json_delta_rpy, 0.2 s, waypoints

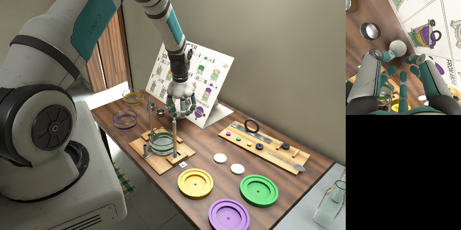R 517 367 817, 0 0 -100, 31 -95 0, 42, tips 0 -37 148, 19 -6 147, 15 20 146, -15 20 146, -24 -8 146. Base. Camera 133 -368 1384, 35 74 -57, 89 -45 -3

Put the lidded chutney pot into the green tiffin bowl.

{"arm": {"position": {"x": 0.0, "y": 0.1, "z": -0.1}, "grip": 0.45, "thumb": {"thumb_x": 0.0, "thumb_y": -28.0, "thumb_z": -1.0}, "index": {"index_x": 0.7, "index_y": -0.2, "index_z": 0.1}, "middle": {"middle_x": 8.0, "middle_y": 11.0, "middle_z": 1.0}, "ring": {"ring_x": -4.3, "ring_y": 5.6, "ring_z": 1.2}, "little": {"little_x": -14.0, "little_y": -5.0, "little_z": 1.0}}}
